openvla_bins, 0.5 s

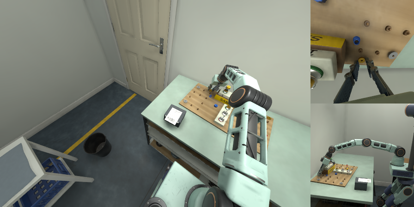R 498 -130 915, 12 26 96, -96 -21 17, 26. Base. Camera 672, 0 -62 -78

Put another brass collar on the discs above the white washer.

128 119 117 128 128 128 33 128 128 128
